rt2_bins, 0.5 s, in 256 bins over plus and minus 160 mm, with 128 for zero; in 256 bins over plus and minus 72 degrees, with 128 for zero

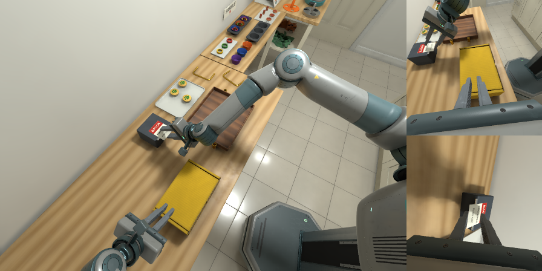R 874 -169 87, 75 -15 -65, 63 -14 76, 35. L 716 135 147, -14 -66 -74, -98 21 0, 16. Base. Camera 595 195 810, 14 -49 -86, -94 -34 4

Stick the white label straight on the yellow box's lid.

0 128 128 128 128 128 128 198 128 128 128 128 128 128 224 128 128 128
